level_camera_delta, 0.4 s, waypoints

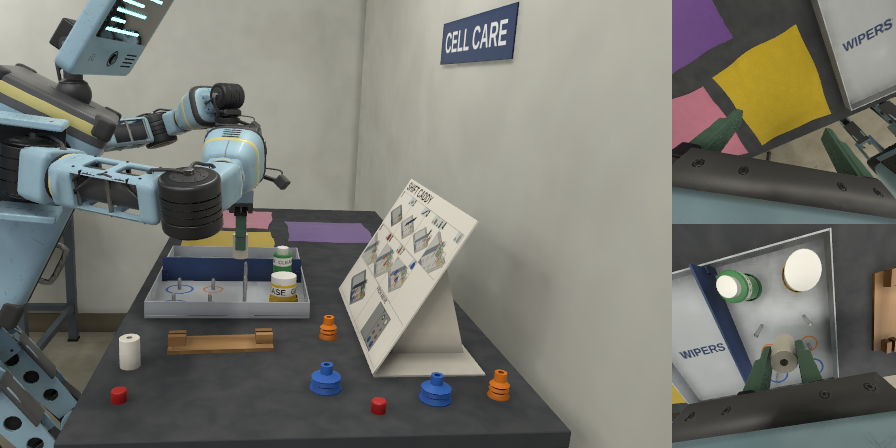R -182 332 1231, 0 100 -1, 13 -1 -99, 31. L -291 255 1677, 0 100 -1, -55 -1 -84, 110. Base. Camera 462, 1 22 97, 100 -5 0

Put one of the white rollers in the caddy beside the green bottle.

R505513548501499500496 L500500500
